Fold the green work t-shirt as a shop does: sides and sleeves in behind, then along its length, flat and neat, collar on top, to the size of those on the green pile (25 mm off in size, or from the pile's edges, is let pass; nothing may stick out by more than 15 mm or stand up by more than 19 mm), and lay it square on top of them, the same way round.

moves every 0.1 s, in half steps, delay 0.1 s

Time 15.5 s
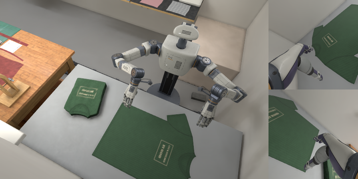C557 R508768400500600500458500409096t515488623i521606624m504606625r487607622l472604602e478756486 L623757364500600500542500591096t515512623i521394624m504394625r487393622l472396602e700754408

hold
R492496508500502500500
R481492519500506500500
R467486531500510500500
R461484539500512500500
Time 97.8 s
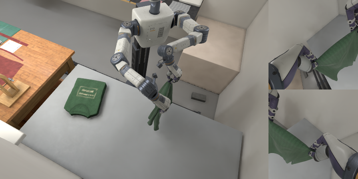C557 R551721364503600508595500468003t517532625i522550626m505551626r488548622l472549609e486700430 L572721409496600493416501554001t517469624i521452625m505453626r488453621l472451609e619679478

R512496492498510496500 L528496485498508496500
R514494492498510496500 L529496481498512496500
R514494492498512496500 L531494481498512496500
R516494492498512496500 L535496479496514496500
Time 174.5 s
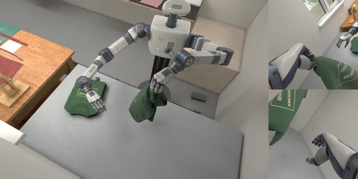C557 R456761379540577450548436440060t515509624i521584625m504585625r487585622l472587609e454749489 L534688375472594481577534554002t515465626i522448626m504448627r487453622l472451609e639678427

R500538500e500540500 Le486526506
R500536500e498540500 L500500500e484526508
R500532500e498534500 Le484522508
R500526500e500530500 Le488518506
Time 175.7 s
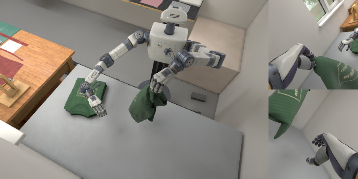C557 R456775379540577450548436440060t515509624i521584625m504585625r487585622l472587609e454761489 L534688375472594481577534554002t515465626i522448626m504448627r487453622l472451609e634687429

hold
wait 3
R506502502502502500500t500501500i500499500r500498500l500498500 L506504498
R510502506504504502500t500508500i500496500m500498500 L510508496
R514502508506506502500t500501500i500499500m499500500r500498500 L516512494502498498500
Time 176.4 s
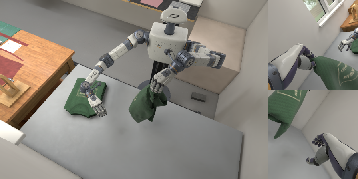C557 R457775379539578450547437438058t515511624i521583625m504584625r488584622l472585609e454762491 L535689375472594481577534554002t515465626i522448626m504448627r487453622l472451609e635687429

R514502508506506502500t500510499i500494500m500497500 L518514493
R516504508506506502500t500498500i500501500m500499500 L518518493502498498500
R518504509506508502500i500501500 L520520491502498498500
R520504509506508502500 L524522491502498498500
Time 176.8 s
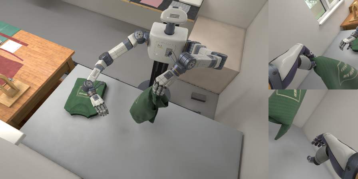C557 R460776381535580452545441433054t515513624i521581625m504583625r488583622l472585609e451762495 L539693373473595481577533555002t515465626i522448626m504448627r487453622l472451609e638689428

R520504509506508504500 L528522491502498498500
R522504511508508504500 L530526489502498498500
R524504511508510502500 L532528487502498498500
R522504511508510502500 L536532485502496498500
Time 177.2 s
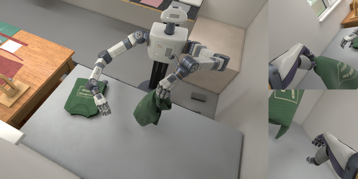C557 R464777383530584454542445427056t515512624i521582625m504583625r488583622l472585609e449762500 L545698371475595482576531557002t515465626i522448626m504448627r487453622l472451609e643692427

R522506511508510504500 L538534485502496498500e532512501
R524504511510510504500 L542538485502498498500e536514501
R526502511510510504500 L544538485502498498500
R526504511510510504500 L549544481502498498500
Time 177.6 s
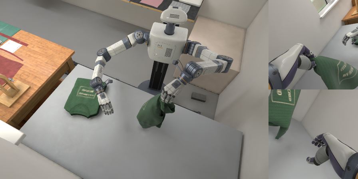C557 R469778385525587458537451421056t515512624i521582625m504583625r488583622l472585609e446759504 L553706368476596482575530559002t515465626i522448626m504448627r487453622l472451609e651695427

R526506511508510504500 L551548479504496498500
R526506511508510502500 L555550478504496498500
R528504513510510502500 L557554478502498496500
R528506513510512504500e490478504 L561556476502498496500e544528507
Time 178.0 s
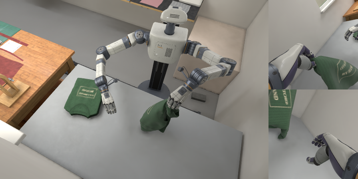C557 R474779388521590462532457415056t515512624i521582625m504583625r488583622l472585609e445756506 L564716363478596483575527561002t515465626i522448626m504448627r487453622l472451609e659702427

R528504513510512504500 L563558476502496496500e542528509
R528506513510512504500 L567562474502496498500e544532509
R526504513510510504500 L567564474502498498500e542534509
R528506511510510504500 L571568472504498498500
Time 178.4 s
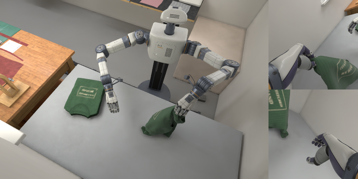C557 R480780391515593467526464410056t515512624i521582625m504583625r488583622l472585609e443753506 L578729358481597484574525563002t515465626i522448626m504448627r487453622l472451609e668708429

R528506511510512504500 L573568472504496498500
R528506511510512504500 L575570472
R526504511510510504500 L575570472502496496500
R526506511510510504500 L577572472
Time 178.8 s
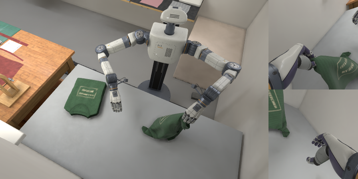C557 R485782393510596473519472406056t515512624i521582625m504583625r488583622l472585609e444753505 L593743352482597485573523565002t515465626i522448626m504448627r487453622l472451609e676717431

R526504511510510502500 L577574472502498496500e528532513
R524506511510510502500 L579576470502496498500e526532513
R524504511510510504500 L579574470502496498500e524530515
R524504511508510504500 L579574472
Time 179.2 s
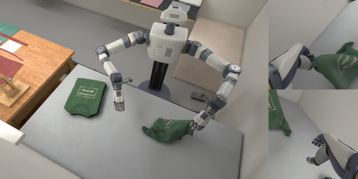C557 R490783396507598479513479403056t515512624i521582625m504583625r488583622l472585609e445753502 L609759346484598486572521567002t515465626i522448626m504448627r487453622l472451609e682724434

R522504509508510504500 L577572472502498498500
R520506509508508504500 L575570472502498498500
R520506509508508502500 L571568472502496498500
R520504509508508502500 L571568474
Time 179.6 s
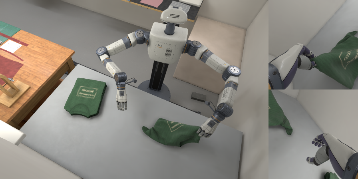C557 R494784398503599484507484402056t515512624i521582625m504583625r488583622l472585609e446753499 L625773340486598487571520568002t515465626i522448626m504448627r487453622l472451609e684731435

R518502507508508502500 L567564476502498496500
R516502506506508504500 L565560476
R516504506506506504500 L559556476500498498500e490522492
R514504506506506502500 L555554478500498498500e488520492
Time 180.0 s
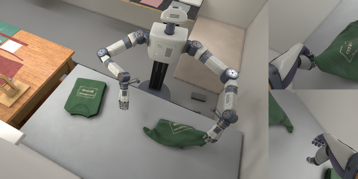C557 R498784399501599489502489401056t515512624i521582625m504583625r488583622l472585609e448754495 L638786335487598487570518569002t515465626i522448626m504448627r487453622l472451609e683737434

R512502506 L548546483500498498500
R508502504502502500500 L530528489
hold
hold
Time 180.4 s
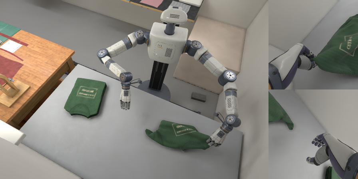C557 R500785400500600491500491400056t515512624i521582625m504583625r488583622l472585609e449754494 L645792332488598487570518569002t515465626i522448626m504448627r487453622l472451609e681740433

hold
hold
hold
hold
R514500490t500497500i500503500m500503500r500503500l500503500
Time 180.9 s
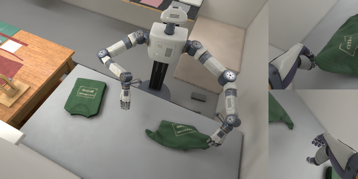C557 R500785400500600491500491400056t515512624i521582625m504583625r488583622l472585609e449754494 L645792333488598487570518569002t515465626i522448626m504448627r487453622l472451609e681740433

R527502475502500500500e519498465
R539504463e529498451
R543504459502500502500 L500502500502500500500
R549506455502500502500
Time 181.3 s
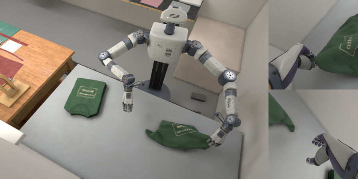C557 R506785394500600492500492400061t515509624i521585625m504585625r487586622l472588609e454754485 L645792333488598488570517569002t515465626i522448626m504448627r487453622l472451609e681740433

R551506451502500500500
R556506446502500500500
R558508444502500500500
R562512442502500500500
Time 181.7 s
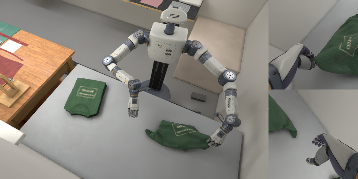C557 R518787383500600494500494400061t515509624i521585625m504585625r487586622l472588609e464755473 L645792333488599488570517569002t515465626i522448626m504448627r487453622l472451609e681740433

R562516442502500500500
R562518442e568494444
R562518440502500502500
R560522440
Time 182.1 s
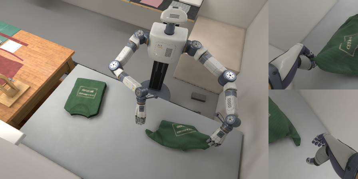C557 R530791371500600497500497400061t515509624i521585625m504585625r487586622l472588609e479754462 L645792333488599488570517569002t515465626i522448626m504448627r487453622l472451609e681740433

R560526442502500500500
R556534444
R553536448500500500500
R547544455502500500500
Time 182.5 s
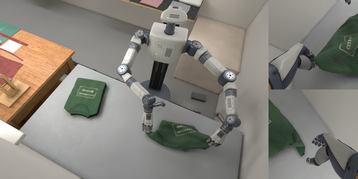C557 R542797359500600498500498400061t515509624i521585625m504585625r487586622l472588609e495755454 L645792333488599488570517569002t515465626i522448626m504448627r487453622l472451609e681740433

R541548459
R533552467e566500484
R523554477500502500500e552494489
R514550486e536494493
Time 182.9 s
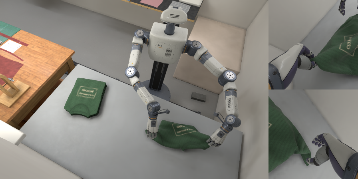C557 R549807352500600500500500400061t515509624i521585625m504585625r487586622l472588609e510754450 L645792333488599488570517569002t515465626i522448626m504448627r487453622l472451609e681740433

R506544492500500500500e526498495
R502526496
hold
hold
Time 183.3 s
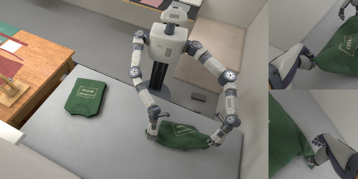C557 R550813351500600500500500400061t515509624i521585625m504585625r487586622l472588609e513754450 L645792333488599488570517569002t515465626i522448626m504448627r487453622l472451609e681740433

hold
hold
R500504500
R500508500
R500510500
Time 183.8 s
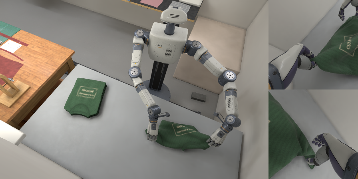C557 R550814351500600500500500400061t515509624i521585625m504585625r487586622l472588609e513755450 L645792333488599488570517569002t515465626i522448626m504448627r487453622l472451609e681740433

R500510500
R500512500
R500512500
R500512500
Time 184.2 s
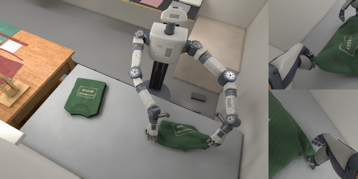C557 R550816351500600500500500400061t515509624i521585625m504585625r487586622l472588609e514756450 L645792333488599488570517569002t515465626i522448626m504448627r487453622l472451609e681740433

R500510500
R500510500
R500510500
R500512500
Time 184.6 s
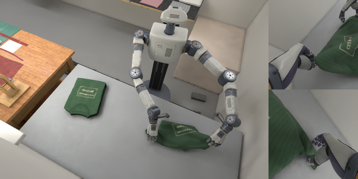C557 R550818351500600500500500400061t515509624i521585625m504585625r487586622l472588609e515757450 L645792333488599488570517569002t515465626i522448626m504448627r487453622l472451609e681740433

R500512500
R500512500
R500512500
R500512500
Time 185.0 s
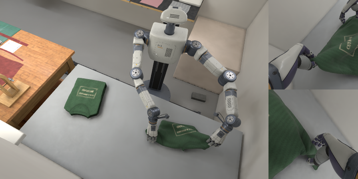C557 R550820351500600500500500400061t515509624i521585625m504585625r487586622l472588609e516758450 L645792333488599488570517569002t515465626i522448626m504448627r487453622l472451609e681740433

R500510500
R500508500
hold
hold
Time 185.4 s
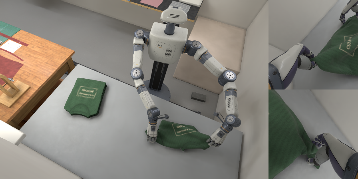C557 R550822351500600500500500400061t515509624i521585625m504585625r487586622l472588609e517758451 L645792333488599488570517569002t515465626i522448626m504448627r487453622l472451609e681740433

hold
Rt500505500i500494500m500495500r500495500l501494500
R500506500
Rr500495500l500494500
Rt500505500i500495500m500495500r500495500l500495500
R498506500i500495500m500495500r500495500l500494500
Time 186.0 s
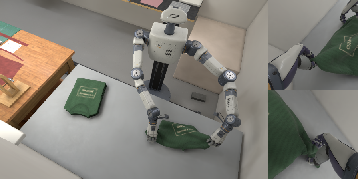C557 R550822351500600500500500400055t515511624i521581625m504581625r488581622l473581609e517758450 L645792333488599488570517569002t515465626i522448626m504448627r487453622l472451609e681740433

Ri500495500r500495500l500494500
Rt500505500i500495500m500495500r500495500l500494500
Ri500495500m500496500r500495500l500495500
Rt500505500i500495500m500496500r500495500l500495500
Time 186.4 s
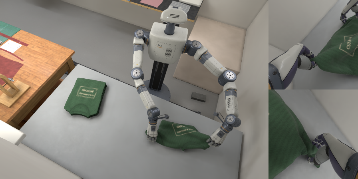C557 R550822351500600500500500400047t515513625i521576625m504575625r488574622l472574609e517758450 L645792333488599488570517569002t515465626i522448626m504448627r487453622l472451609e681740433

Rt501505500i500495500m500496500r500495500l500495500
R498506500t501506500i500495500m500496500r500495500l500495500
Rt500506500i500495500m500496500r500495500l500495500
Rt500506500i500495500m500496500r500495500l500495500
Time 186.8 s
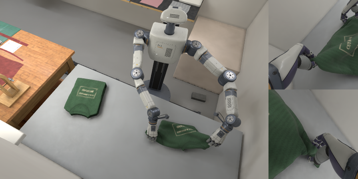C557 R550821351500600500500500400039t515517625i521572625m504570625r488568622l472568609e517758450 L645792333488599488570517569002t515465626i522448626m504448627r487453622l472451609e681740433

R498506500t500506500i500494500m500496501r500495500l500495500
Rt500507500i500494500m500496501r500495500l500495500
Rt500507500i500494500m500495500r500495500l500495500
R498506500t500508500i500494500m500494500r500495500l500495500
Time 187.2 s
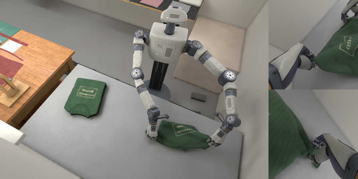C557 R550821351500600500500500400029t515521625i521566626m504565626r488562622l472561609e517758450 L645792333488599488570517569002t515465626i522448626m504448627r487453622l472451609e681740433

Rt500508500i500494500m500494500r500495500l500495500
Rt500509500i500493500m500494500r500495500l500495500
Rt501509499i500493499m500494499r500494500l500495500
R498506498t501510499i500493500m500494500r500494500l501495500
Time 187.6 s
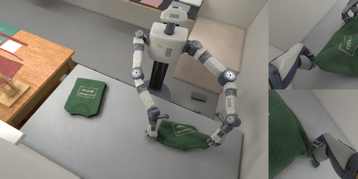C557 R550821351500600500500500400016t514527626i521559626m504558626r488556622l472555609e517758450 L645792333488599488570517569002t515465626i522448626m504448627r487453622l472451609e681740433

Rt500510499i500493500m500494500r500494500l501495500
Rt500509499i500494500m500495500r500494500
Rt500508499i500492498m500494499
Rt500506499i499494498m500498499l500499500
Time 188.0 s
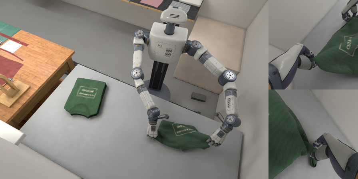C557 R550821351500600500500500400005t515533626i522554627m504552626r487549622l473550609e517758450 L645792333488599488570517569002t515465626i522448626m504448627r487453622l472451609e681740433

Rt502521493i498487495m500494497
Rt504536484i497479491m501490495
Rt506546475i497474487m501487493
R496504500
Ri497475487
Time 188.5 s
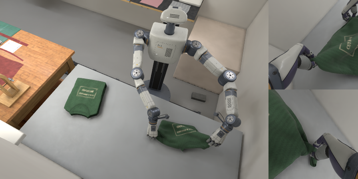C557 R550821351500600500500500400002t515534625i521551626m505552626r487547622l472549609e517758450 L645792333488599488570517569002t515465626i522448626m504448627r487453622l472451609e681740433

R498506500
R498506500
hold
Rm500486492
hold
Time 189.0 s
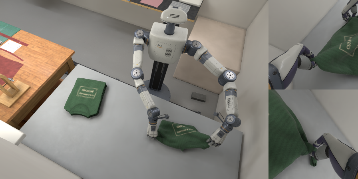C557 R550821351500600500500500400002t515535625i521551626m505552626r487548622l472549609e517758450 L645792333488599488570517569002t515465626i522448626m504448627r487453622l472451609e681740433

hold
hold
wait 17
L502512494502498498500
L506526492504496496500
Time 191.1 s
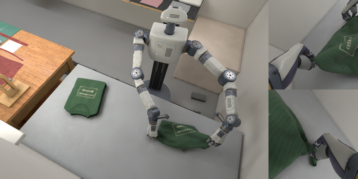C557 R550821351500600500500500400002t514535625i521551626m503552626r487547622l472549609e517758450 L645792333488599488570517569002t515465626i522448626m504448627r487453622l472451609e680740433

R498508500 L506540490508494494500
L506544488508494492500
L506548488508494492500
L508552488508494492500
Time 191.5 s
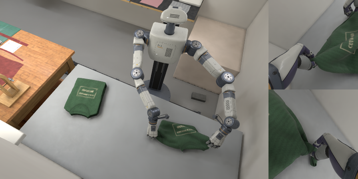C557 R550821351500600500500500400001t514535625i521551626m503552626r487547622l472549609e517758450 L646800331493599492568511573002t515465626i522448626m504448627r487453622l472451609e675743430

L508552488510494492500
L508548486508494492500
L506542488508494492500
L506534490506496494500
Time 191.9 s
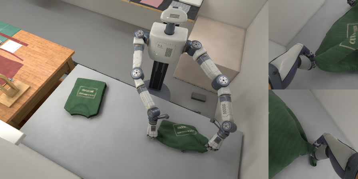C557 R550821351500600500500500400001t514535625i521551626m503551626r487547622l472549609e517758450 L648810329498600498565503576002t515465626i522448626m504448627r487453622l472451609e666747425

L504520494504498496500
hold
hold
hold
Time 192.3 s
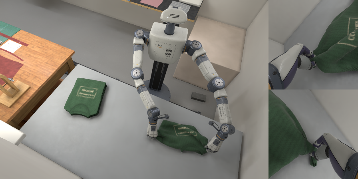C557 R550821351500600500500500400001t514535625i521551626m503552626r487547622l472549609e517758450 L649813328500600500564500577002t515465626i522448626m504448627r487453622l472451609e662748424

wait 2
L500502496
hold
L498504496
hold
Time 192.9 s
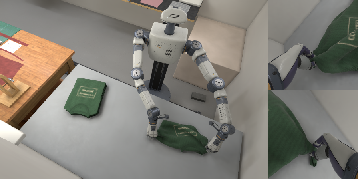C557 R550821351500600500500500400001t514535625i521551626m503552626r487547622l472549609e517758450 L649813328500600500564500577002t515465626i522448626m504448627r487453622l472451609e661748424

hold
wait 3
Lt505460480i497520490m501509494r500496501l499496502
Lt502486494i499495500m500490499r499482502l497482504
L502500498t500518500i500473501m500476500r498465501l499469502
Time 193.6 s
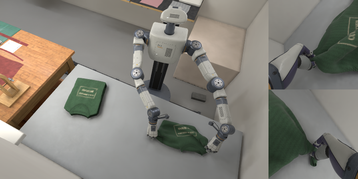C557 R550821351500600500500500400001t514535625i521551626m503552626r487547622l472549609e517758450 L648814328500600500564500577003t514465626i521447626m503447627r487451623l471449610e661749423

Lt500531500i500466500m501469499r500469500l501469499
Lt501536499i499471497m501473497r502478497l502479497
Lt500518498i499487497m501485498r502489497l502489497
Lt500504499i500497499m500496500r501495499l501494498
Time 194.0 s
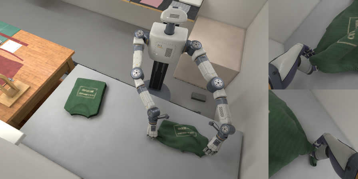C557 R550821351500600500500500400001t514535625i521551626m503552626r487547622l472549609e517758450 L649813328500600500564500577064t515493625i521414626m504414625r487417622l471415610e660749423

Li500501500l501497499
hold
L500500500i500501500
hold
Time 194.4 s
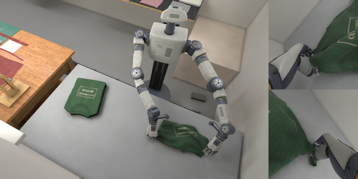C557 R550821351500600500500500400001t514535625i521551626m503552626r487547622l472549609e517758450 L649813328500600500564500577065t515493624i521414625m504413626r488413622l472411609e661748423

L502498498
L502500498
L502498498
hold
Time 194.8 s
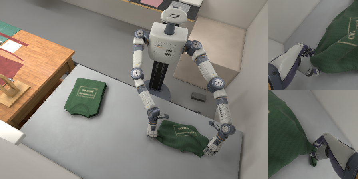C557 R550821351500600500500500400001t514535625i521551626m503552626r487547622l472549609e517758450 L649813328500600500564500577064t515493624i521414625m504413626r488413622l472411609e661748423

L504498498
hold
hold
L500500498
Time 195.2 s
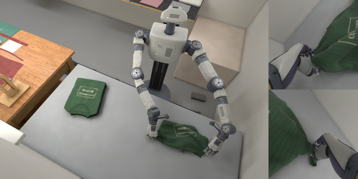C557 R550821351500600500500500400001t514535625i521551626m503552626r487547622l472549609e517758450 L650812328500600500564500577064t515493624i521414625m504413626r488413622l472411609e661748423

L502500498
L502488500498500502500
L500472504498498502500
L500454510496496504500e565466524
L498446514494496504500e569460530
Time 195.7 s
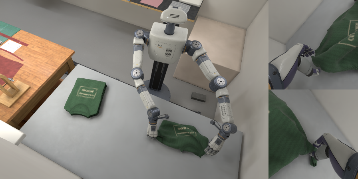C557 R550821351500600500500500400001t514535625i521551626m503552626r487547622l472549609e517758450 L650807329499600498563502577064t515493624i521414625m504413626r488413622l472411609e668745426

L500436516492496506500e567460532
L498430516492496506500
L498426516492496506500
L496428516494496506500
